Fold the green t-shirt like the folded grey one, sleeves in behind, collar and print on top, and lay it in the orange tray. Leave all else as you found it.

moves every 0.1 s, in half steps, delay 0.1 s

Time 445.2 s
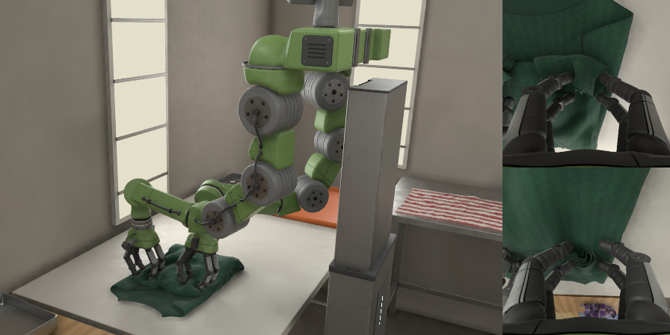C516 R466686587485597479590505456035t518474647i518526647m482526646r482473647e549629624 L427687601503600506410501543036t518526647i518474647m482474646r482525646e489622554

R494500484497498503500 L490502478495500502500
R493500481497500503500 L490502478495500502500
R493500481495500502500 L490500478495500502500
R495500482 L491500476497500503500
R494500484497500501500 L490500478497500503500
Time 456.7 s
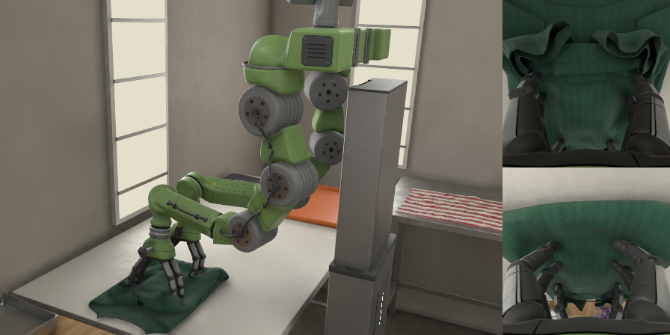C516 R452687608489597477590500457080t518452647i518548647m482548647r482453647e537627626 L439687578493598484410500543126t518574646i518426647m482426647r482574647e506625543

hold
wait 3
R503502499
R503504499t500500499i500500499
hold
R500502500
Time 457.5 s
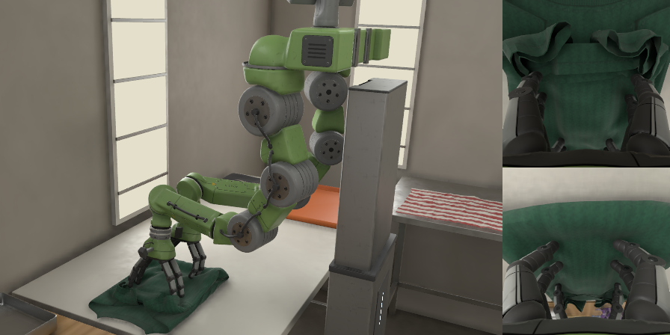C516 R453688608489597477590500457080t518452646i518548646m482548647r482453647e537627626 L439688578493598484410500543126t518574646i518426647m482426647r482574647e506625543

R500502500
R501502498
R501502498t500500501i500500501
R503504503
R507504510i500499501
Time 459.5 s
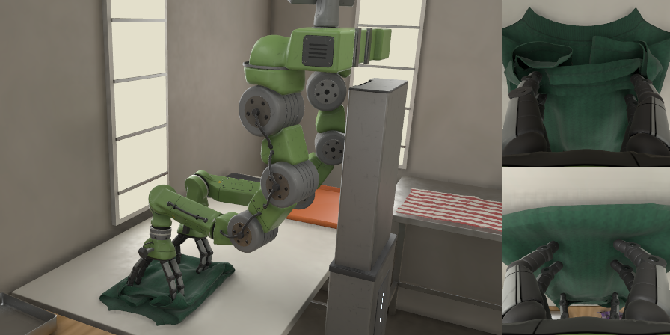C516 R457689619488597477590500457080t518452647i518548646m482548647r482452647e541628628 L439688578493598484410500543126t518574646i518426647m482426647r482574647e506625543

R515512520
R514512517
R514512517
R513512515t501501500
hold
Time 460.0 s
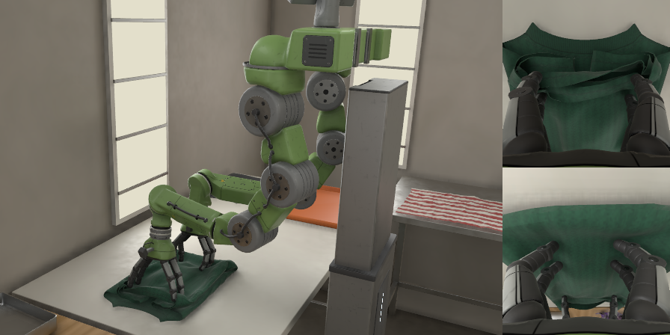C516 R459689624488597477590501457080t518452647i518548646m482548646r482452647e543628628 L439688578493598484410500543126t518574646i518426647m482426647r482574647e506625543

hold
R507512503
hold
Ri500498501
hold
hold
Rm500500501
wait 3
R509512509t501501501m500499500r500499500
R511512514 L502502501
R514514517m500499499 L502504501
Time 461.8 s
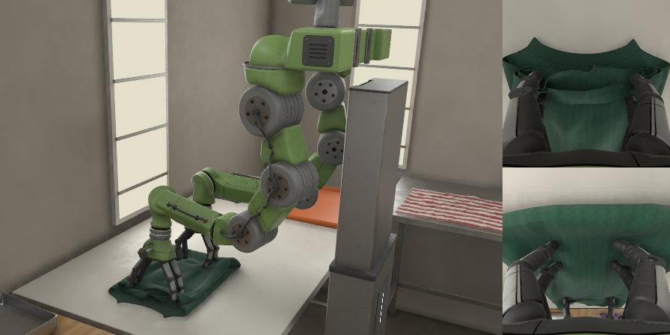C516 R462689628488597477590501457080t519452647i518548647m482547646r482452647e545628629 L439688578493599484410500543126t518574646i518426647m482426647r482574647e505625543

R514514517t501501500
R514514517 Lm500501500
R513514519
R513514519
R516514518
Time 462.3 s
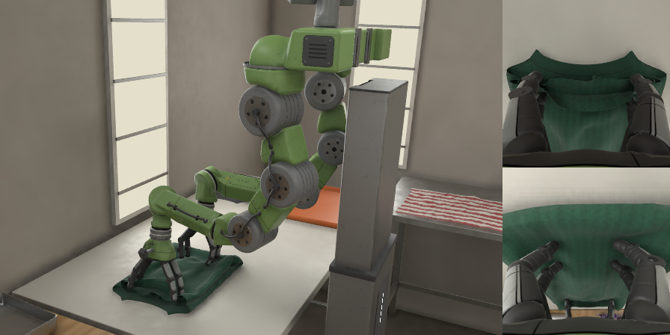C516 R463689632488597477590501457079t519452647i518548647m482548646r482452647e545628629 L439688578493599484410500543126t518574646i518426647m482426647r482574647e506625543

R516514518
R514514517
R514514517t500500499i500499500
R514514517
R512512517
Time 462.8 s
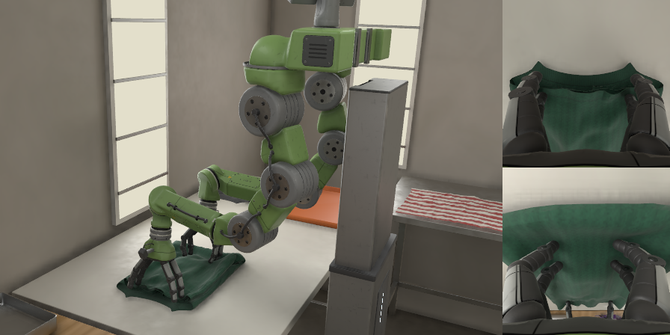C516 R465689637488597477590501457079t519452647i518548646m482548646r482452647e546628629 L439688578493599484410500543126t518574646i518426647m482427647r482574647e506625543

R510512511i500500501
R508512506t501501501m500500501r500499500
hold
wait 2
Ri500499501
Lm500499500
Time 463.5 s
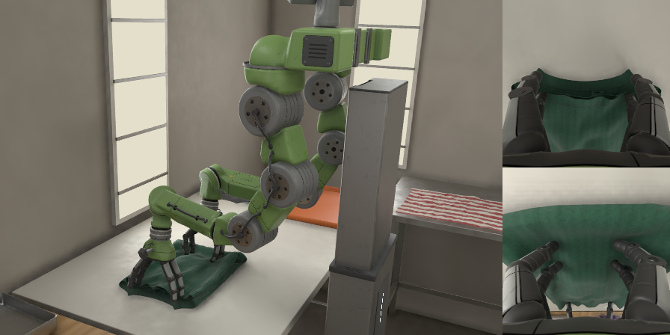C516 R466689639489597477590500457080t518452646i518548646m482548647r482452647e547628629 L439688578493598484410500543126t518574646i518426647m482425647r482574647e506625543

hold
Rm500500499
hold
Rt500501501
hold
Rr500500501
Ri500500501r500501500
Rt501501500r500501500
hold
hold
Ri500499501r500499500
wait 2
Rm500499501
R506512501t501503500i500497501m500496501r500503500 L500498500t500496501i500503500m500503500r500497500
R506500501t500508500i500492500m500491500r500508500 L500490500t500491501i500509500m500509500r500491500
R506488501t500512500i500488500m500488500r500512500 L501480498t500488500i500511500m500512500r500488500
R504478502i500489500m500488500r500512500 L500472496t500490499i500510499m500511499r500489499
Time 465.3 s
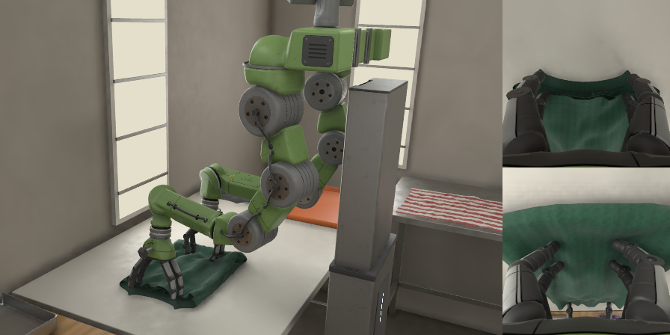C516 R467688639489597477590500457073t518456647i518545647m482543647r482456647e547628629 L439687578493598484410500543120t518568647i518432647m482432647r482568647e506625543

R502470501t500511500i500488500m500490500r500511500 L502470496t500492499i500510499m500510499r500490499
R500470500t500505500i500495500m500495500r500505500 L503474495502500501500t500494500i500510500m500511500r500489500
R497474497t500504500i500495500m500496500r500504500 L507484494503500499500t500495500i500511500m500512500r500488500
R491478491503500499500t500513497i500481495m500480495r500519495 L509488495506500496500t500495500i500512500m500512500r500488500
R483484485t500502500i500498500m500498500r500502500 L513492495511500496500t500493500i500511500m500512500r500488500
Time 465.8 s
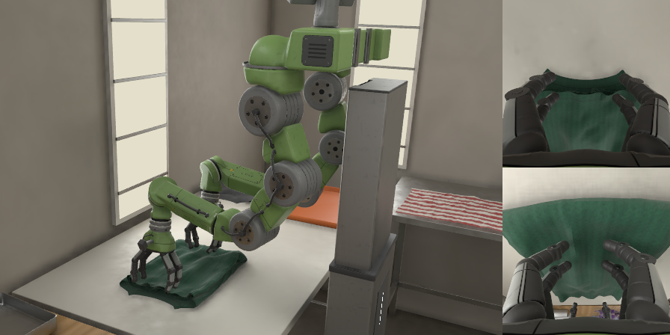C516 R466682639489597477590501457048t518468647i518532647m482532647r482468647e547627629 L439681577493599486410500543092t518556647i518448647m482449647r482551647e507623542

R471486478503500499500 L517494492511500494500t500492500i500511500m500512500r500488500
R463486470503500497500t500494501m500509502 L522494490512500492500t500491500i500512500m500512500r500488500
R455486459 L529494489514498493500t500491500i500512500m500511500r500489500
R449490452503500499500 L531494490514498493500t500491500i500505500m500505500r500495500
R446492449503498499500 L534496489514500493500t500491500i500505500m500504500r500496500
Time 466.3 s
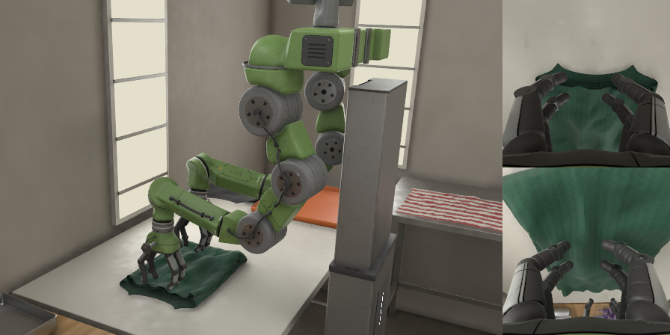C516 R457678631491597480590500457045t518469646i518531647m482530647r482470647e539626630 L445679576498600498409500542062t518543647i518465647m482466647r482534647e511623539

R446492449504498500500 L533496491514500493500t500489500i500503500
R450494451503500499500 L530498492514500493500t500492499i500515497m500514497r500486497
R456498451503500499500 L525500494511500494500t500499500i500502500m500501500r500499500
R459500450 L521500497t500497500i500503500m500503500r500497500
R461500451 L519500498t500499500i500494501m500495501r500506501
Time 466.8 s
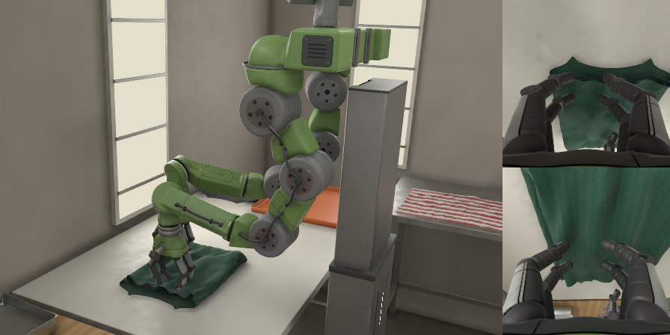C516 R443678618492598483591500458046t518469646i518531647m482531647r482470647e526623627 L452679574504600509409500542043t518533646i518474646m482473646r482526646e519623535

R463502452 L518502499t500498500
R464504453 L517504501i500497500
R466506454 L514504502
R468508455502500501500 L513504500
R469508457 L513506500
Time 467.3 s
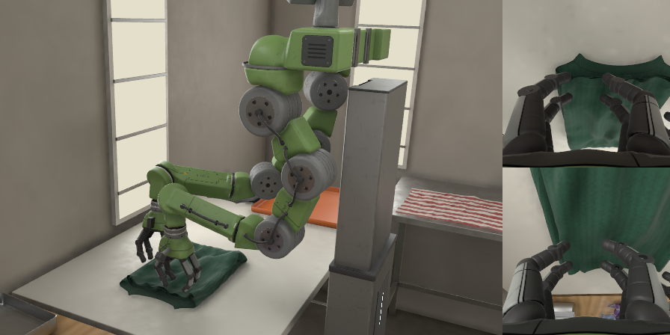C516 R433679605493598483591500458046t518469646i518531647m482531647r482469647e516619623 L456680574504600509409500542046t518531646i518469646m482470646r482531646e522623533

R471506458 L511506501
R474508461 L510506502497500501500
R476508465 L509506504
R481508469 L507504503
R484506473 L505502503
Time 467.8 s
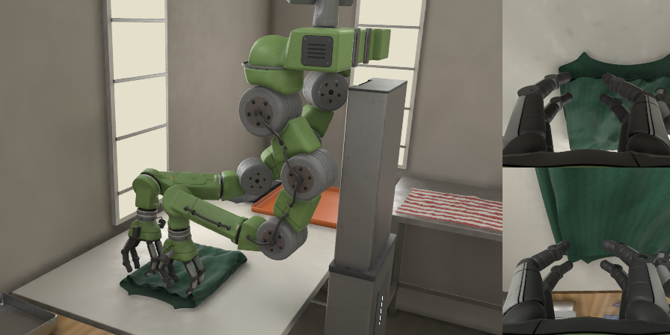C516 R426682595493598484591500458046t518469646i518531647m482531647r482469647e507615618 L458682574504600508409500543046t518531646i518469646m482470646r482531646e523623532

R492502483500500500500 L504502502
hold
hold
hold
hold
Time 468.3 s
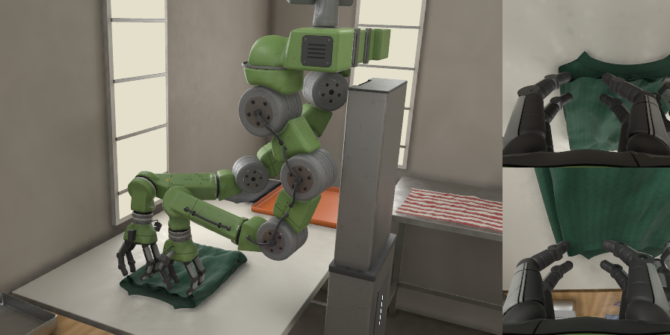C516 R424682592493599484591500458046t518469646i518531647m482531647r482469647e504613616 L458682575504600508409500542046t518531646i518469646m482470646r482531646e523624532

R501504503 L504504502
R501508503 L504510502
R503512503 L504514502
R503512503 L505518503
R503514503 L505518504
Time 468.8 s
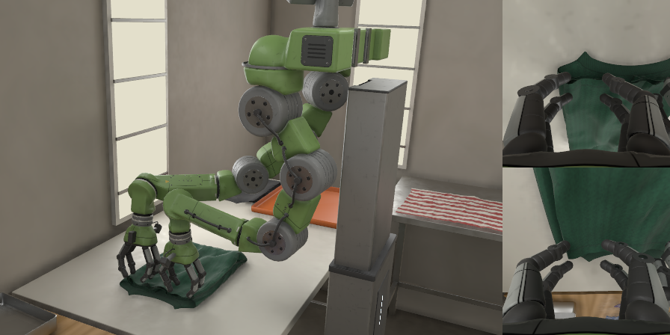C516 R424684592493599484591500458046t518469646i518531647m482531647r482469647e504613616 L459684575504600508409500542046t518531646i518469646m482470646r482531646e523624531

R503514503499502502500e497494501 L505518504
R501512503 L504516502
R502508501 L504512502
hold
R504500502 L502500501
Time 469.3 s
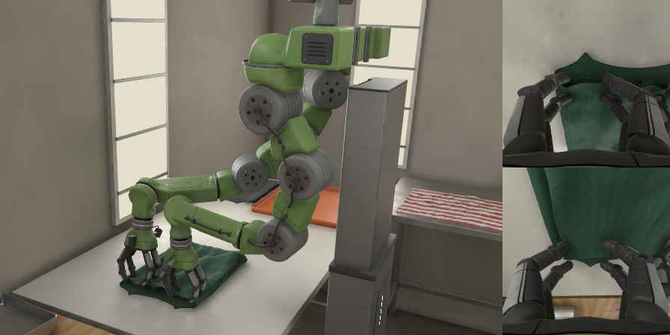C516 R424688593492598484590500457046t518469646i518531647m482531647r482469647e503612617 L459689575504600508409500543046t518531646i518469646m482470646r482531646e524624531

Lm500499500
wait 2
R503500499 L502500501
R503502499 L504502502
L504504502
R502502501 L502506501
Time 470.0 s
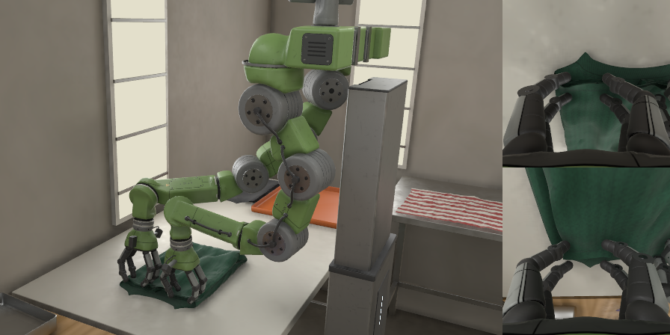C516 R424688593492598484590500457046t518469646i518531647m482531647r482469647e504612617 L459689575504600508409500542046t518531646i518469646m482469646r482531646e524624531

R502502501 L502506501
R502502501 L502506501
R502502501 L502506501
R502504501 Lm500501501
Lr500500501
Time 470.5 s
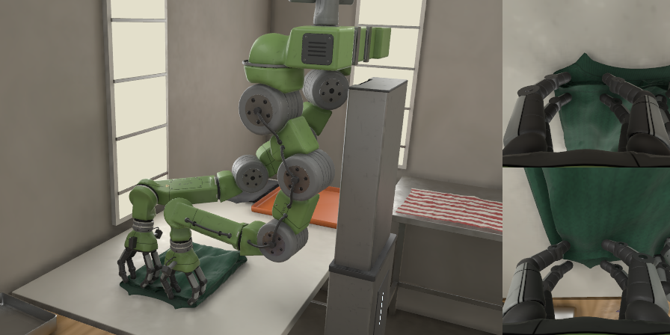C516 R424689593492598484590500457045t518469646i518531647m482531647r482469647e503612617 L459690576504600508409500542046t518531646i518469646m482468646r482531646e523625531

R501502498 L504506500
R501502498
Rt500500501
R502502501i500501500
hold
Lr500501500
Rt500499500 Lm500501501
hold
R503504499
hold
Rt500499500 L502506501
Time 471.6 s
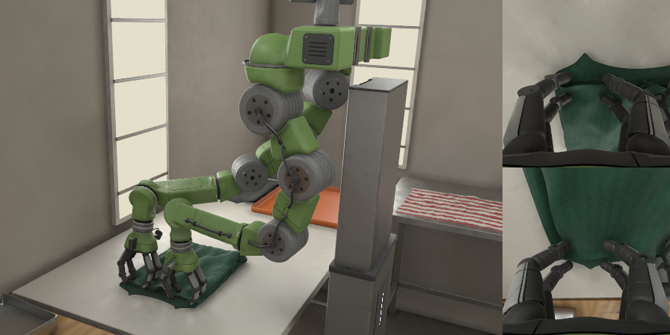C516 R424689592492598484590500457045t518470647i518531646m482531647r482469647e503612616 L459690576504600508409500542046t518531646i518469646m482469647r482531646e523625531

R502504501
Rt500499500 Lr500501501
Lm500501500
Rt500498500
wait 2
R501504498m500499500r500501500 Lr500500501
R503504499t500504500i500496500m500495500r500505500 Lt500495500i500505500m500505500r500495500
R505504498 L500506500
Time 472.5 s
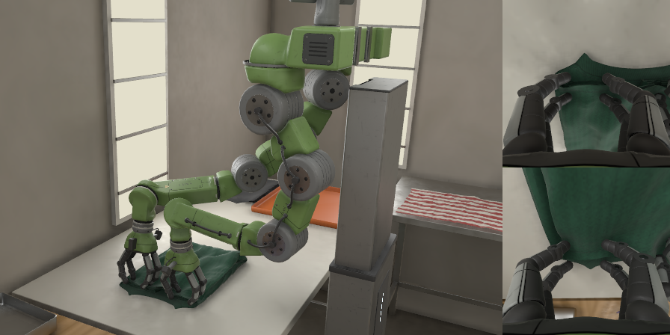C516 R424689592492598484590500457045t518469646i518531646m482530647r482470647e503612616 L459690576504600508409500542046t518531646i518469646m482469647r482530647e523625531

R507506499i500496500m500495500r500505500 L499506502t500495500i500505500r500494500
R508504497t500504500i500496500m500495500r500505500 L499506502t500495500i500505500m500505500r500494500
R508504497t500504500i500496500m500495500r500505500 L499506502t500495500i500505500m500505500r500495500
R508506497i500496501m500495500r500505500 L497506501t500495500i500505500r500494500
R508506497t500504501i500496501m500495500r500505500 L497506501t500495500i500505500m500505500r500494500
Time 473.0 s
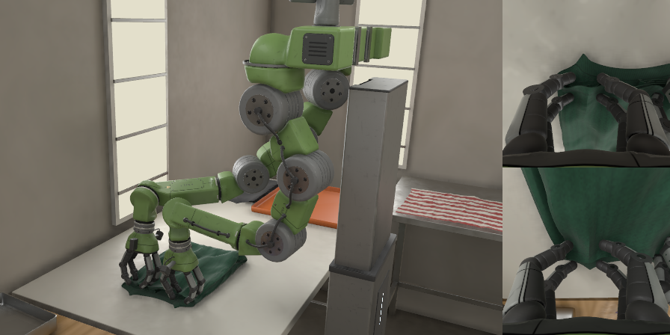C516 R425689592492598484590501457036t518474646i518526646m482523647r482478647e504613616 L458690576504600508409500542029t518522646i518477646m482472646r482524647e522625532

R508506497t500504500m500495500r500505500 L497506501t500496500i500505500
R508508497t500505500i500495500m500495500r500505500 L497506501t500496500i500505500m500505500r500494500
R508508497t500506500i500495500m500495500r500505500 L497506501t500496500i500505500r500494500
R510506498i500495500m500495500r500505500 L497506501t500496500i500505500m500505500r500494500
R510508498t500505500m500495500r500505500 L497506501t500496500i500505500r500494499
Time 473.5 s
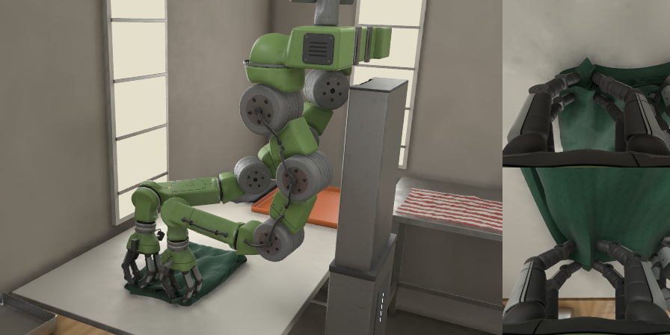C516 R426689591492598484590501457026t518479647i518521646m482516647r482485647e505613616 L457690577504600508409500542016t518516646i518484647m482474646r482519647e521625533

R510508498t500506500i500495500m500495500r500505500 L497506501t500496500i500505500m500501500r500494499
R510508498t500501499m500495500r500505500 L497506501t500496500i500505500r500494499
Ri500496500m500495500r500505500 Lt500496500i500505500
Ri500495500m500495500r500506500 Lt500496500i500506500m500501500r500495500
Rm500494500r500506500 Lt500495500i500507499m500501500r500495500
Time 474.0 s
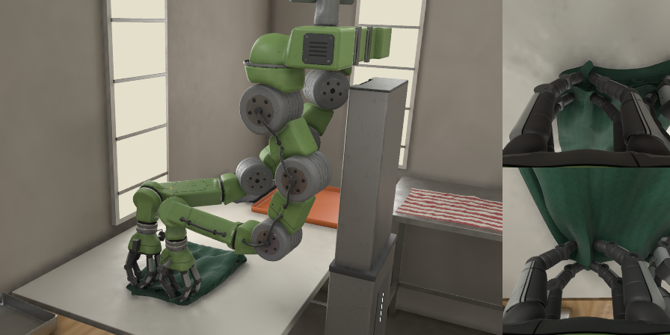C516 R427689591492598484590501457021t518480647i518517646m482509647r482491647e506614616 L456690577504600508409500542006t518510647i518488648m482473646r482514647e520625533

R504508500t501500500i500496500m500494499r500506499 Lt500495500i500508499m500500501r500495500
Ri500498500m500494499r500507499 Lt500495500i500508498r500494499
Rt500507498i500490497m500489495r500512495 Lt500494499i500504498r500493499
Rt500520492i500473486m500472482r500529482 Lt500495499m500501500r500493499
Rt500532484i500459473m500458467r500542466 Lt500498499
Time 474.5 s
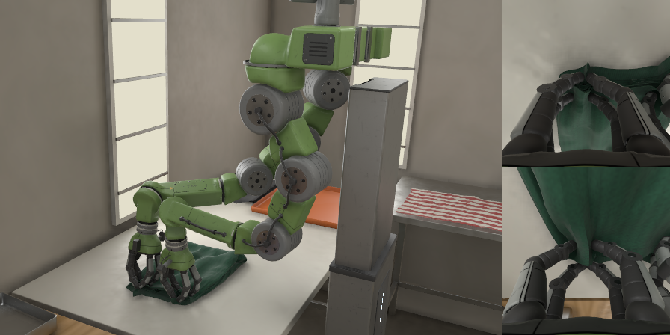C516 R427690590492598484590501457017t519480646i518513646m482506647r482495648e506614616 L456690578504600508409500542002t518506648i518489649m482472647r482510647e520625533

Rt500531483i500461472m500455462r500545461 L503506499r500494500
Rt500528484i500463474 Lt500497499r500497499
Lt500484492i500525488m500522493r500479489
Lt500473483i500540473m500539482r500464474
Lt500466475i500549461m500547473r500458464
Lm500540477r500462469
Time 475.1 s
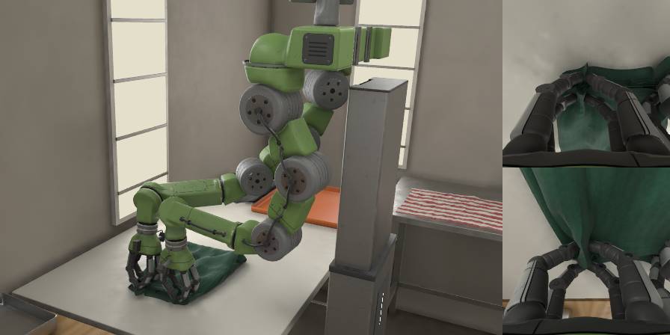C516 R427690590492598484590501457005t518486644i518508643m482505647r482496647e506614616 L456690578503600508409500542000t518505647i518489648m482480645r482502644e520625533

Lt500467476i500548462
Lm500539477
Lr500463469
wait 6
R503494503 L505496498498502499500
R504486506497502501500 L504488500497502501500
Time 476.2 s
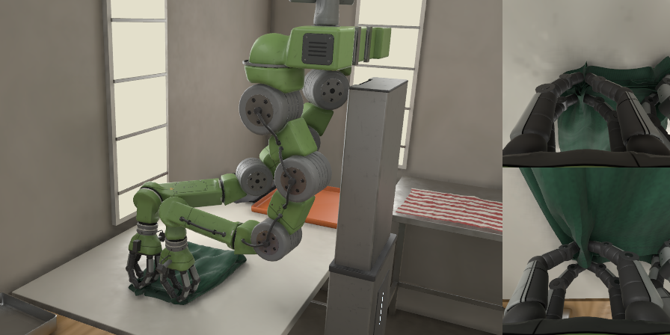C516 R427690590492598484590500457005t518487644i518508643m482505647r482496647e506614616 L456690578503600508409499542000t518504646i518489648m482481644r482502644e520625533

R505476509495502502500 L504480502495504502500
R505470509495502502500 L504474502495504502500
R506466511495504502500 L505470503494506504500
R507464514494506504500 L505468503492506503500
R506462516494506504500 L504466506492508503500
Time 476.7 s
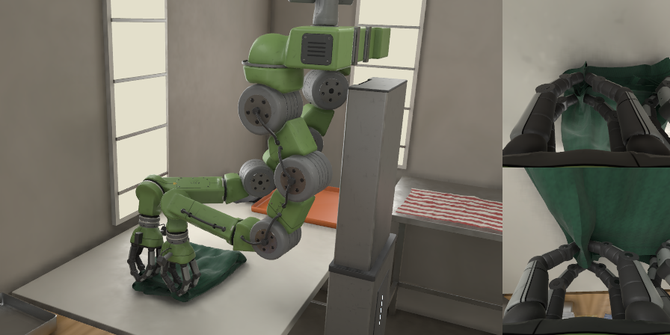C516 R428684592491598481589500455005t518487644i518508643m482505647r482496647e509616618 L456685578502600504411500545000t518504646i518489648m482481644r482502644e520624533

R503462517494506504500 L503468508491508505500
R505466518494508504500 L503470508491508505500
R505468518494508504500 L503470508492508503500
R505470518496506505500 L504472511494508504500
R505472518497506503500 L504474511494506504500
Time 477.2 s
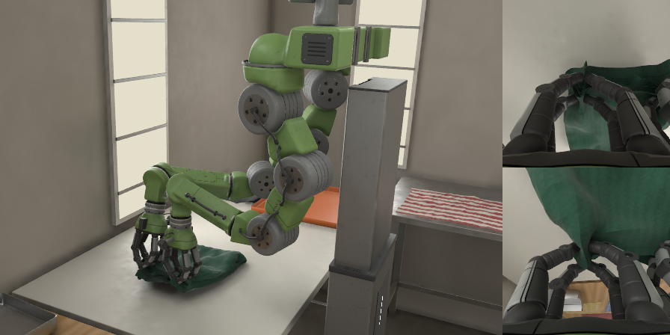C516 R429676596486596476586500449005t518487644i518508643m482505647r482496647e514618621 L456677579498600497414500551000t518504646i518489648m482481644r482502644e518622534

R506478516497506503500 L505480509494506504500
R505482513497504503500 L503484508
L503492503497502501500
R500492504 L502496501
hold
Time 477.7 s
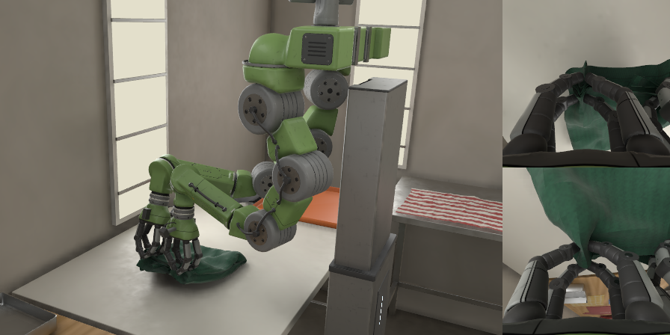C516 R430671599483595474584500446005t518487644i518508643m482505647r482496647e517619623 L456672581495600493416500555000t518504646i518489648m482481644r482502644e516621535

hold
R501490507499504502500 L503490503499504502500
R503480512498508504500 L503480508497508503500
R505474518497510503500 L502474510494512504500
R505472522496512505500 L502472510493512506500
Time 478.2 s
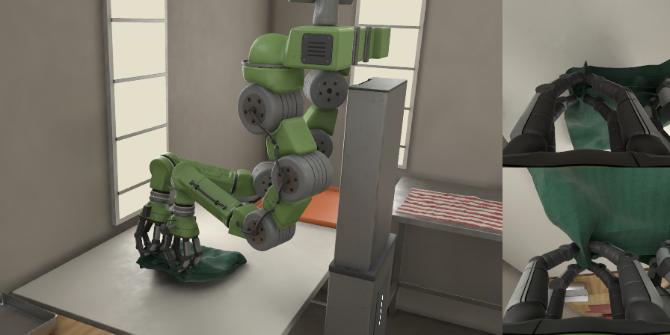C516 R430669600482595474582500443005t518487644i518508643m482505647r482496647e518619623 L456670582494599492418499557000t518504646i518489648m482481644r482502644e515620535

R504470524496512505500 L499470511493512506500
R504468524496512505500 L499470513493512506500
R504468524496514505500 L498468514493514506500
R505466527497514505500 L496466514492514507500
R505464527496514505500 L496464514492514507500
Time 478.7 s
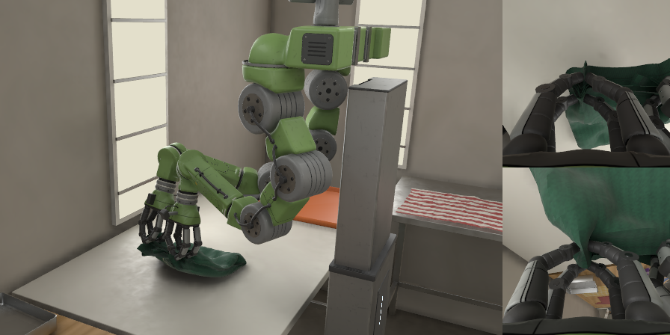C516 R431662606476593472576500435005t518487644i518508643m482505647r482496647e522620626 L455662585487598486425499566000t518504646i518489648m482482644r482502644e513617538

R505460528495516506500 L495462515492516507500
R506460531495518506500 L494460517492518507500
R505458533495518506500 L492458518491518509500
R503458532495518506500 L492458518491518509500
R503458532494518508500 L489458519491518511500
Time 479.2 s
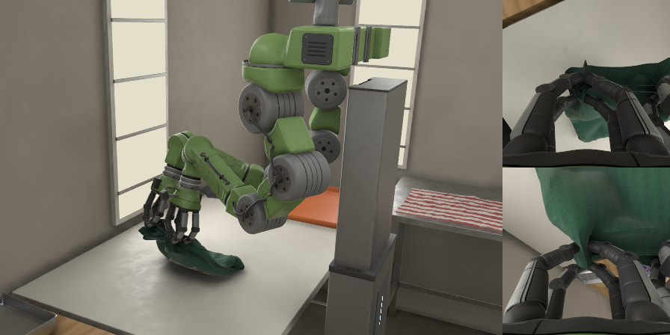C516 R432652613467590472565500424005t518487644i518508643m482505647r482496647e526620628 L452652590478596482435499576000t519504646i518489648m482482644r482502644e511612541

R504456535496522509500 L486458520490520513500
R503456537495524511500 L486456522492522514500
R503456537495524511500 L483454523492524516500
R502454538496524514500 L481454522493526519500
R502454538496526514500 L478454523493526519500
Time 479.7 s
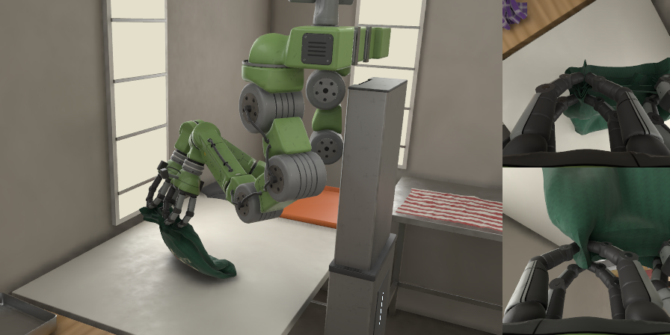C516 R432641622454585474550501413004t518487644i518507643m482505647r482496647e529621630 L448641595463591480450499587000t519504646i518489648m482482644r482502644e509607545

R500454538495526511500 L476454524492526518500
R500456538495526511500 L473454525492526518500
R499456535496526514500 L472456527493526519500
R498458532496526514500 L473458525493526519500
R499458530496526514500 L471458524493526519500
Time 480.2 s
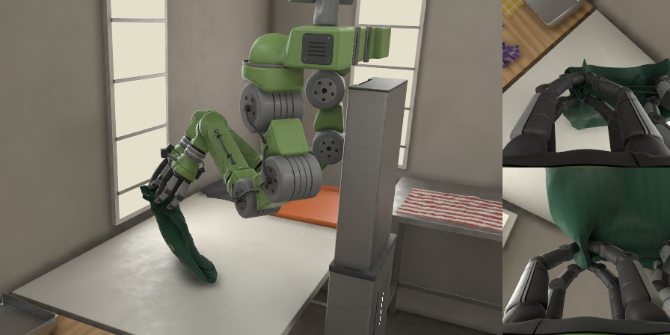C516 R431629633440578483528501404004t518487644i518507643m482505647r482496647e533622631 L440629602445582484471499596000t519504646i518489648m482482644r482502644e508606548

R498460528498524514500 L470458522496528518500
R499462526499522513500 L470460522501528518500
R497464525500522513500r500545462 L470462522502528519500
R495464524500522515500 L468464521504526520500
R496468522500522515500 L468466521502526519500
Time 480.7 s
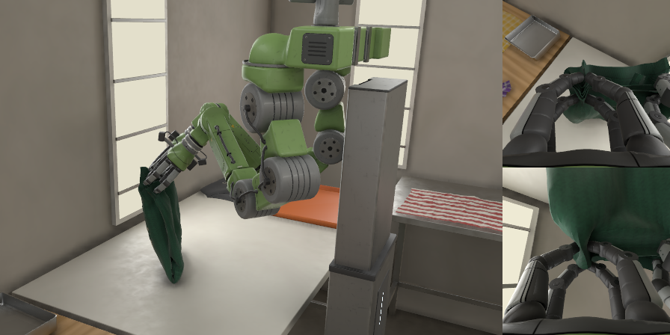C516 R430619641429570495507500400004t518487644i518507643m482505647r482496647e535622631 L432619609431572498495499600000t519504646i518489648m482483644r482502644e508607549

R497468521500522515500 L469466519503526517500r500462468
R497470516500520513500 L470468517503526517500
R497470516499520513500 L472468518505524518500m500537478
R498470514499520513500 L475470517503524517500
R498470514500518513500 L475468515503524517500
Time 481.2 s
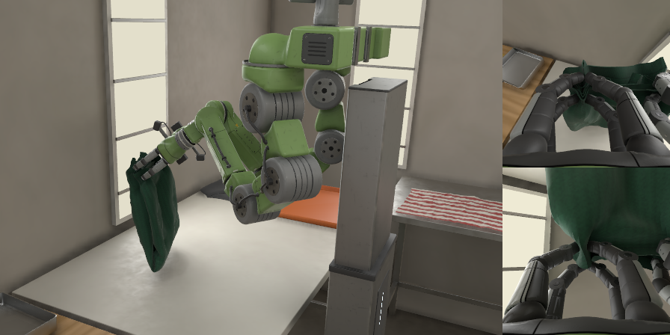C516 R428611646421560509488498401004t518487644i518507643m482505647r482496647e536623630 L424611615422561516518497598000t519504647i518489648m482483644r482502645e508610547

R497472512501516512500m500455463 L477470511504520515500
R498470508501514512500 L480470511505518513500
R498470508503514512500 L482470511505516513500
R500472509504512511500 L484472510505514513500
R499474506504510511500 L487472509506512511500
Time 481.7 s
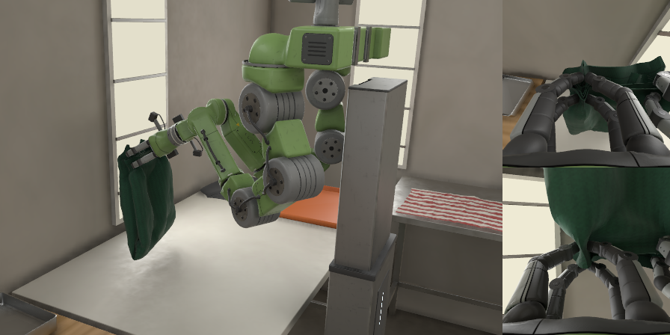C516 R427603650417551521474497403004t518486644i518506643m482505647r482496647e535623629 L418603620419550531535498594000t519504647i518489648m482483644r482503645e507611546

R500474504504510511500 L487472509506512511500
R500476504503510508500 L488474508506512511500
R500478504503508508500t501528484 L489476504506510511500
R501480503503508508500 L491478505505510509500
R501484503502508505500 L494480504503508508500
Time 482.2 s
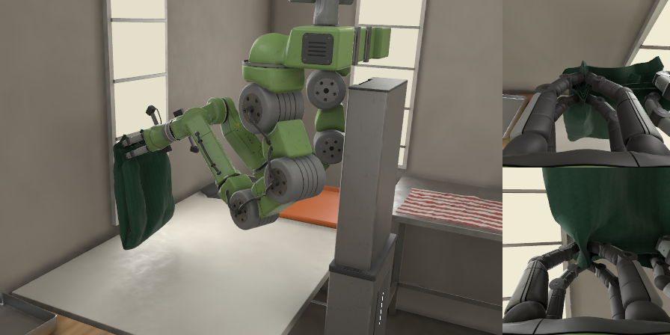C516 R426597652415543529466497406004t518486644i518506643m482505647r482496647e535623628 L414597622419541542545498589000t519504646i518489648m482484643r482503645e506612546

R502488501 L497486503502506505500
hold
R503498499 L501498498
hold
hold
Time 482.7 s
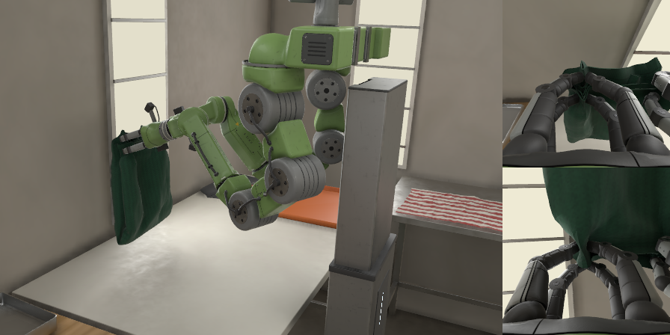C516 R426594652415541532463497407004t518486645i518506643m482505647r482496647e534623628 L413594623419538546549498587000t519504646i518489648m482484643r482503645e506613546

hold
hold
hold
hold
B499498500
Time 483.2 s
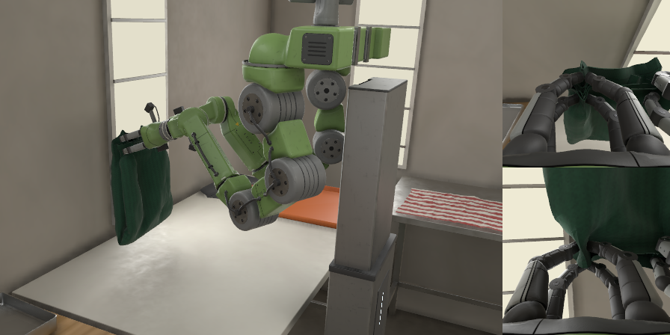C516 R426594652415541532463497407004t518486645i518506643m482505647r482496647e534623628 L413594623419537546549498587000t519504646i518489648m482484643r482503645e506613546

B496493500
B491488500
B487482500
R511496505501500503500 B483477500
B479471500
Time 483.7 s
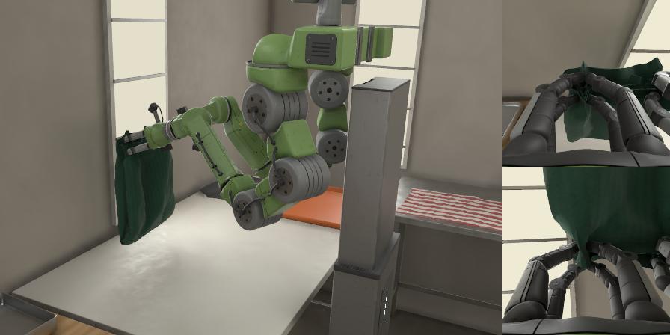C516 R430595654415541532463497407004t518486645i518506643m482505647r482496647e539623631 L417595625419538546549498587000t519504646i518489648m482484643r482503645e511613548

B475466500
B472462500
B469457500
B466454500
B463450500
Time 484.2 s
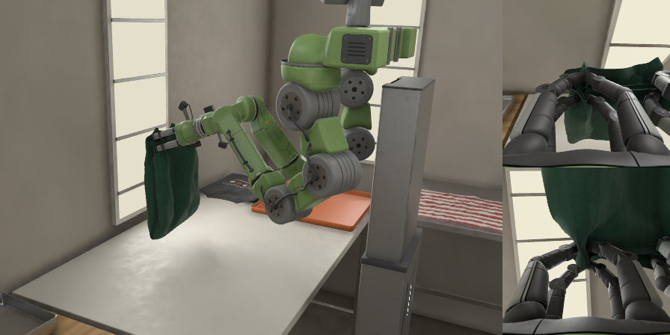C516 R450594666415540532463497407004t518486645i518506643m482505647r482496647e559623641 L437594637419538546549498587000t519504646i518489648m482484643r482503645e531613559

B461447500
B459444500
B458442500
B457441500
B457440500
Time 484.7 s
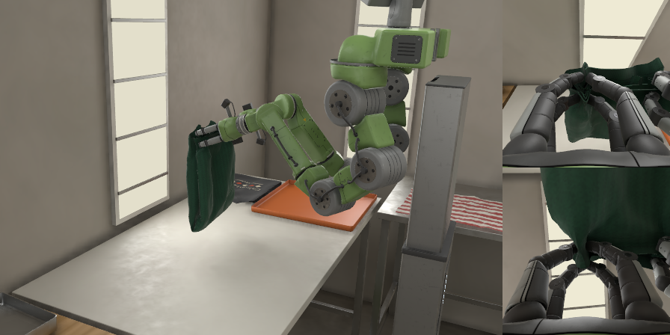C516 R482594682414540532463497407004t518486645i518506643m482505647r482496647e590623658 L469594654419537546549498587000t519504646i518489648m482484643r482503645e562613576

B456440500
B456440500
B456441500
B457442500
B459443500
